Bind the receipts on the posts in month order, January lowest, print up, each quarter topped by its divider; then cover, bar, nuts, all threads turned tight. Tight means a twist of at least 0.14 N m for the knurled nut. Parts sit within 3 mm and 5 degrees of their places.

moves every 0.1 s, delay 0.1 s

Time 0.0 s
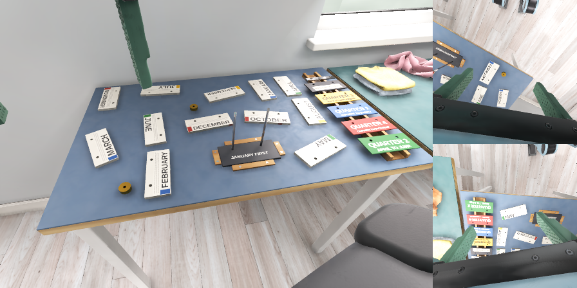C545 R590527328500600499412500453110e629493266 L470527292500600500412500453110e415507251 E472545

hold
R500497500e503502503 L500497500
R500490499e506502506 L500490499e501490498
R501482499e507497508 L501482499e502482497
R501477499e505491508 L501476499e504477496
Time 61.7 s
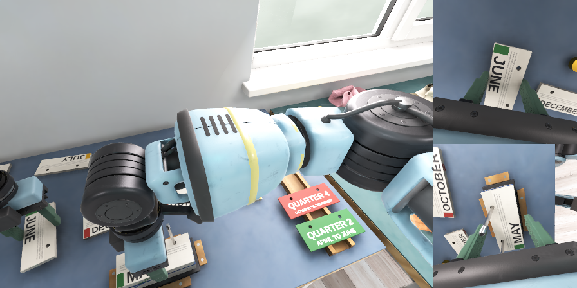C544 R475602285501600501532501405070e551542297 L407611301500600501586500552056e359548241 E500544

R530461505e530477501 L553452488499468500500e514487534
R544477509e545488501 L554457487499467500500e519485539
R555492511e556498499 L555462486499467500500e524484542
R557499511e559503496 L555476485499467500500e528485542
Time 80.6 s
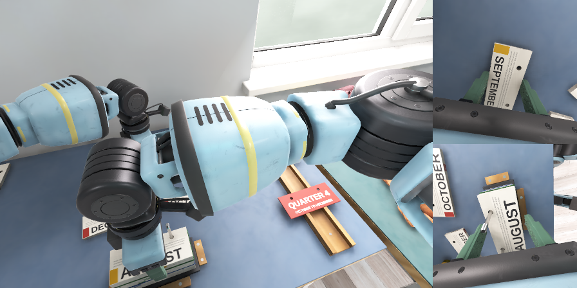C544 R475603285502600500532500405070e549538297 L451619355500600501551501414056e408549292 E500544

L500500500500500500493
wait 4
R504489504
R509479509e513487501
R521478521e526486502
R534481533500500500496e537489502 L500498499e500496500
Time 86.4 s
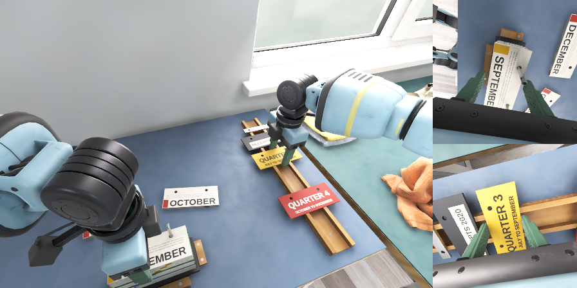C544 R547617357502600500534499406058e589548294 L469600283500600500470500595070e392545284 E500544

R490481490 L489481505
R478464480 L473479511e474486481
R468452470 L458483517e464488470
R463449464 L447488521
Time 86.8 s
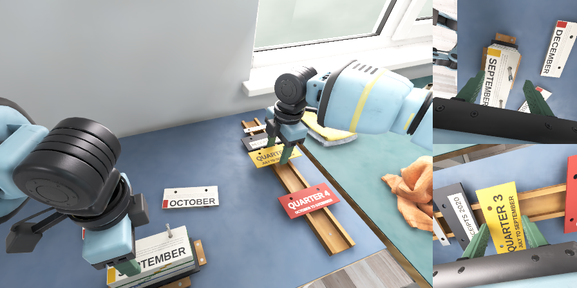C544 R542608352501600500534500406058e591544293 L463594286500600500470500595070e386541280 E500544

R460451461499501500500e494472500 L441494524
R456460457e489475501 L439500525
R453472454e482481503 L440504524
R450485452e476488505 L440508524
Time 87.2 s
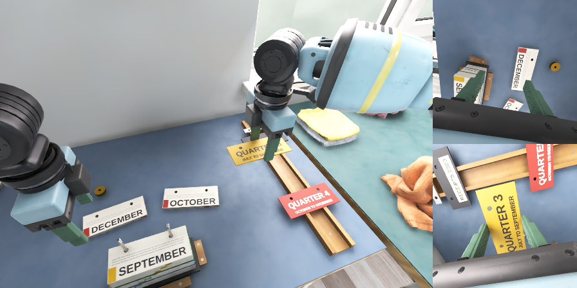C544 R525588335502600501533500406058e589532293 L438591296500600500470500595070e369541262 E500544

R450495452e472494506 L439511525501498501500
R449500451e467495506 L439512525501490501500
R449500451e462495505 L440512525500480500505
R449499451e458494503 L440511525500468500500
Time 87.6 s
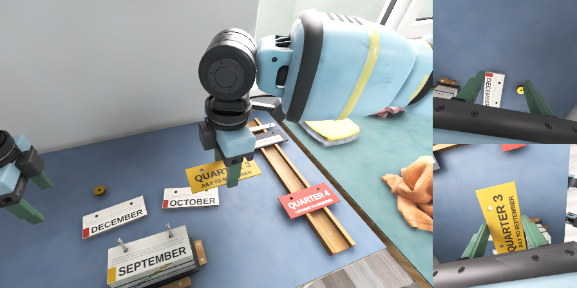C544 R503584314502600500533500405058e577528296 L411595307500600500463500593070e361543248 E500544

R450500451e454496501 L439512525500458501500
R453500454e454495498 L439512526501454501500
R459501460 L441514526501454501500
R472506472 L441516526500453501500
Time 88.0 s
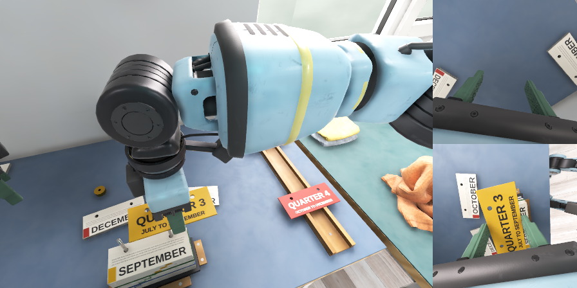C544 R481584293502600501533500405058e558525296 L384600318500600500419500558075e360544245 E500544

R485510485 L441518526500453501500
R495507495 L446520524501457501500
R499502500500501500500 L453521521501462501500
L470516514501475501500e510504520
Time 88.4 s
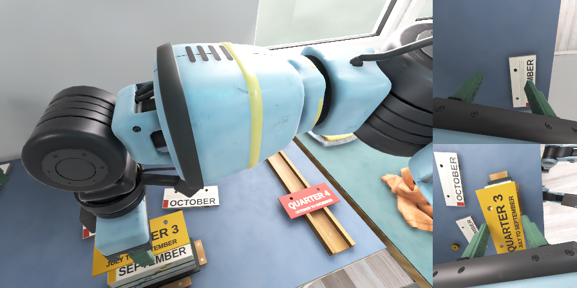C544 R473587285502600501533500405058e549527295 L358608329501600500400501493075e363547252 E500544

L485510508500487501500
L495503505500494501500
hold
hold
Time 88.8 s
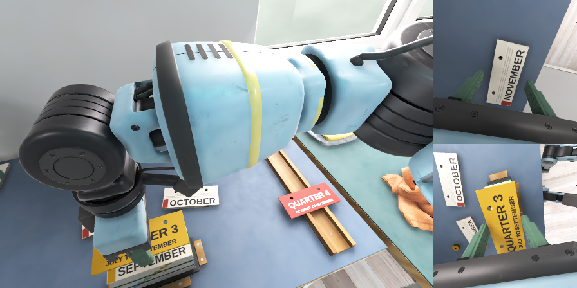C544 R473587285502600501532500405058e548526295 L349612333500600500405500468075e367548258 E500544

hold
R500501500
R500502500
R501503499
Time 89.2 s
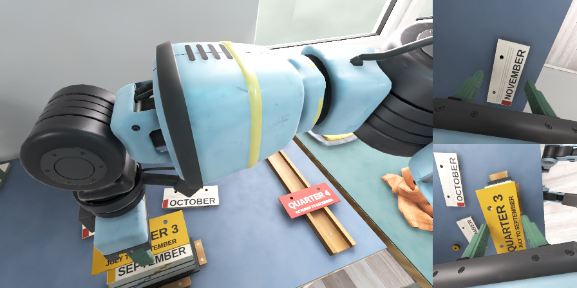C544 R473587285502600501532500405058e548526295 L349612333500600500405500467075e367548258 E500544

R501504499
R500504500
R500504500
R500505500
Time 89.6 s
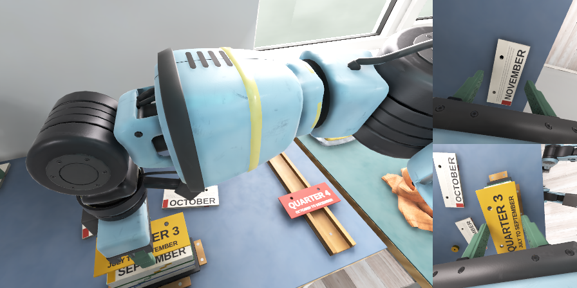C544 R473588285502600501532500405058e549527295 L349612333500600500405500467075e367548258 E500544

hold
hold
hold
R500509500
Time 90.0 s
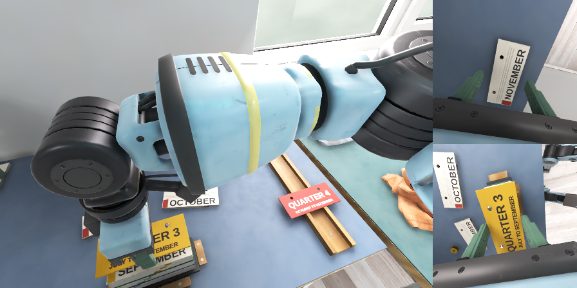C544 R473590285502600501532500405058e548528295 L349612333500600500405500467075e367548258 E500544

R500518500
R500521500
R500520500e499508501
R500514500e499502500
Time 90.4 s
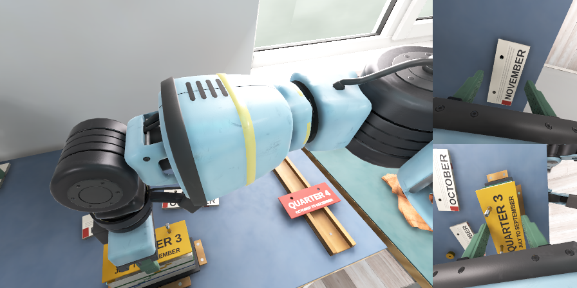C544 R473597285502600501532500405058e548532296 L349612333500600500405500468075e367548258 E500544

R500506500500500499514e500501500
R500502500
R500501500500500500500
hold
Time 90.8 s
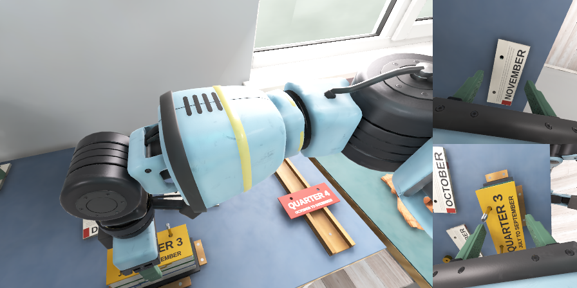C544 R473600285502600501532500405072e547533296 L349613333500600500405500468075e367548258 E500544

hold
hold
R500488500
R501476503
R505469511500502500500
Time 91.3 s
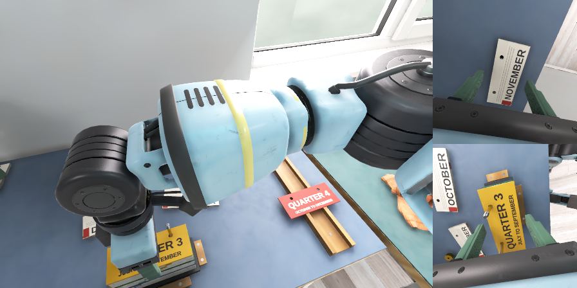C544 R473597285502600501532500405072e548532296 L350613333500600500405500468075e367548258 E500544

R508468522500504500503
R514476537500507501500e517490501
R518487549500509501500e519496502
R521503555499510501500e517505503
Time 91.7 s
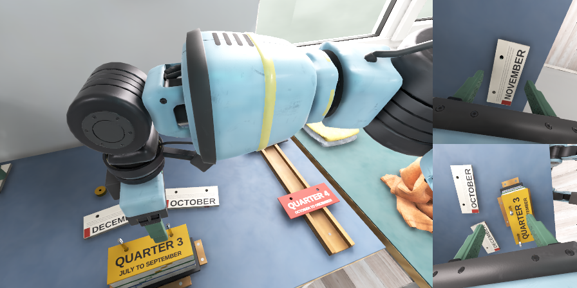C544 R478586298501600501524501403075e553528296 L349613333500600500405500467075e367549259 E500544

R521517555499511500500e515512503
R517531548500509500500
R514544539501507501500
R509551525501505501500
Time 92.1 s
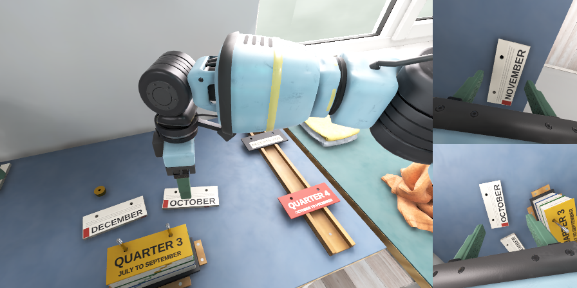C544 R486594320501600499510499401075e559532297 L350613333500600500405500468075e367548258 E500544

R504550512e497526502
R501537503501501500500
R500520500
R499508500500500500500
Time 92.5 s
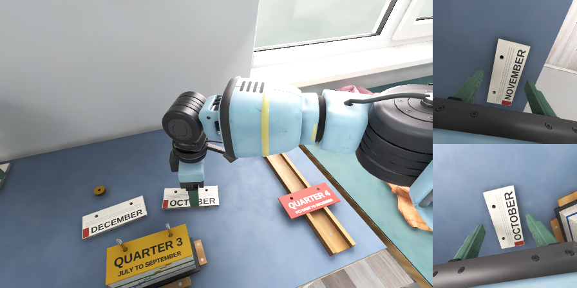C544 R488612324500600500506500400075e560543298 L350612333500600500405500468075e367548258 E500544

hold
hold
hold
R500505499500500499500
R499511498
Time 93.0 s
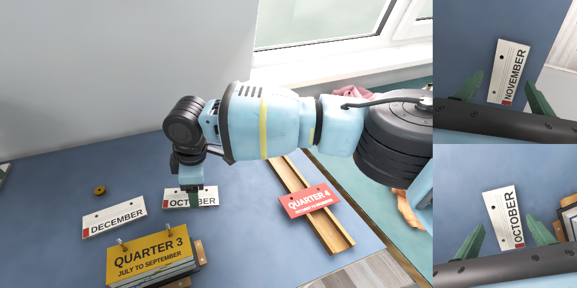C544 R488614325500600500507500400075e559544298 L349612333500600500405500467075e367548258 E500544

R499514498
R499512500
R500508500
R500505500
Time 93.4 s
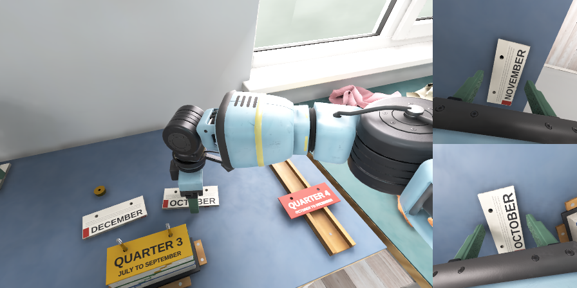C544 R488619324501600500507500400075e558547298 L349612333500600500405500468075e367548258 E500544

hold
hold
R500500500500500500475
hold
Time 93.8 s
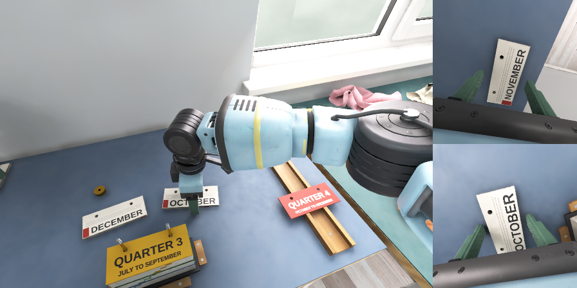C544 R488620324501600500507500400075e558548298 L349612333500600500405500468075e367548258 E500544

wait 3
R500500500500500500493
hold
hold
R500491500
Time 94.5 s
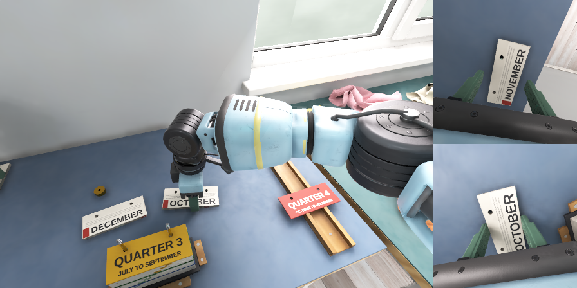C544 R488620324501600500507500400056e558548298 L349612333500600500405500468075e367548258 E500544

R500479500
R499461499e503474500
R499446495500499499500
R494439482500496499500
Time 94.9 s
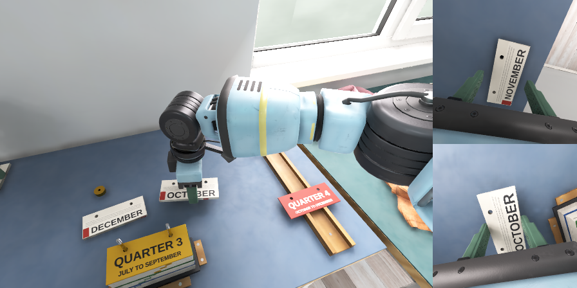C544 R487607324501600500507500400056e559542298 L349612333500600500405500467075e367548258 E500544

R488443467500493500500
R483456451500490500500e495473496 Le500499500
R480474440499489500500e488481496
R479491438499489500500e483489496
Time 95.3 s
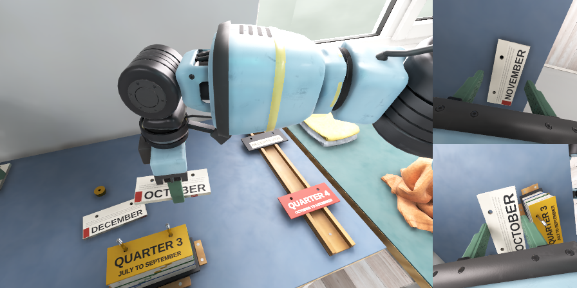C544 R481586307501600501519500402056e558529297 L349613333500600500405500468075e367548258 E500544

R481503445499489500500
R487507460499492500500
R493505479500496500500
R497504492
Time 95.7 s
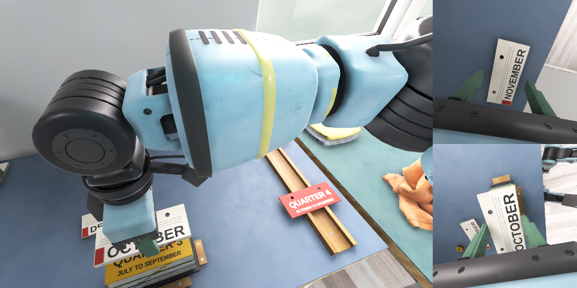C544 R475585286502600500531500405056e551525295 L350611333500600500405500468075e367548258 E500544

hold
hold
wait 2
R500502500499500501500
R500504500
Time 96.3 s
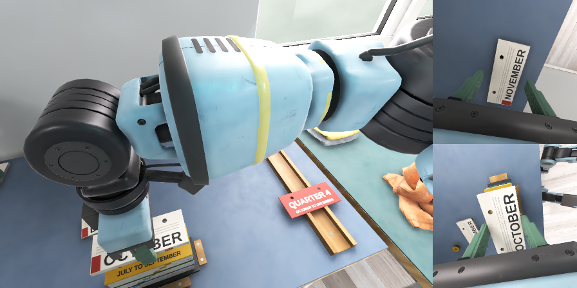C544 R474586285502600500532500405056e550525295 L349611333500600500405500467075e366548258 E500544

R500505501
R500504500
R500504500
R500504500
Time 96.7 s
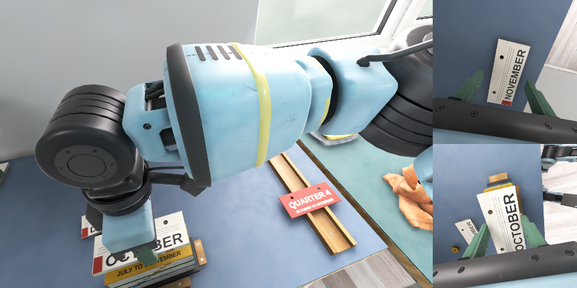C544 R474587285501600499532499405056e550527295 L349611333500600500405500468075e366548258 E500544

hold
hold
hold
R500508500 L500503499
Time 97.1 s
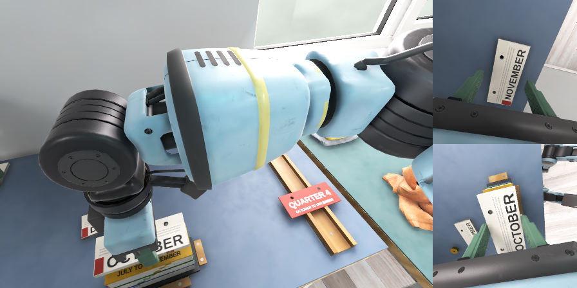C544 R474588285501600499532499405056e550528295 L349611333500600500405500468075e366548258 E500544

R500517500 L499506498
R500520500 L499507497501500500500
R500518500 L499508498
R500512500 L499510498
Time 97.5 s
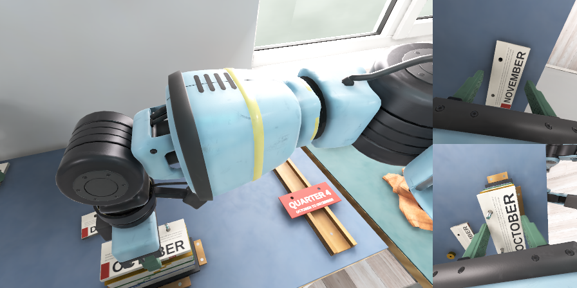C544 R474595285501600499532499405056e550531296 L349614332500600501405500468075e366548257 E500544

R500505501500500500514 L500511500
R500502500 L500508500
L500504500
hold
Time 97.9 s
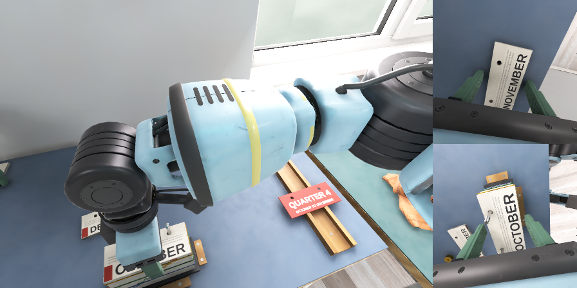C544 R474598285501600499532499405070e550533296 L349618331500600501405500468075e366550257 E500544

hold
L500500500500500500475
hold
hold
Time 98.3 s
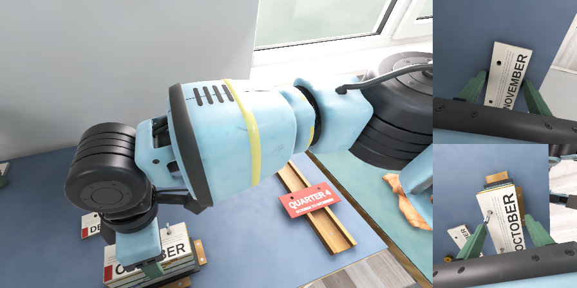C544 R474598285501600499532499405070e550533296 L349618332500600501405500468060e366550257 E500544

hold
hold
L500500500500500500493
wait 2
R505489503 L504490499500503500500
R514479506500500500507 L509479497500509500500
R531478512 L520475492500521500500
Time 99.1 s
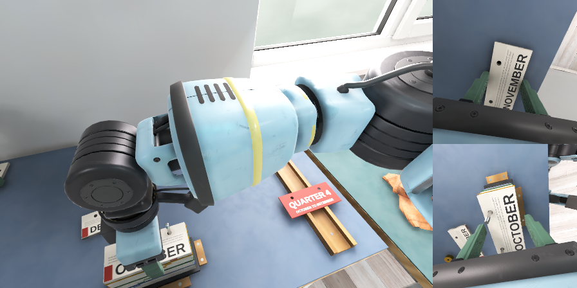C544 R475596285501600499532499405070e551532296 L350616331500600501405500469056e366549256 E500544

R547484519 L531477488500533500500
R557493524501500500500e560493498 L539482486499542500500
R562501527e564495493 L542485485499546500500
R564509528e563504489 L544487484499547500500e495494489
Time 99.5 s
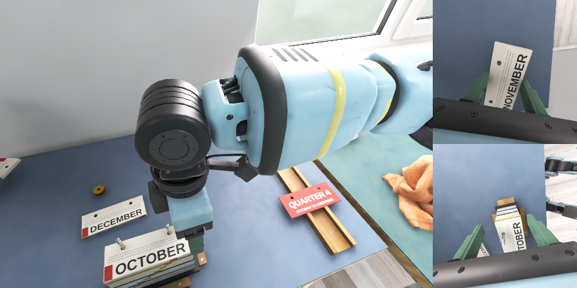C544 R493589293501600500532499405077e570529297 L362607327499600501401499515056e362546249 E500544

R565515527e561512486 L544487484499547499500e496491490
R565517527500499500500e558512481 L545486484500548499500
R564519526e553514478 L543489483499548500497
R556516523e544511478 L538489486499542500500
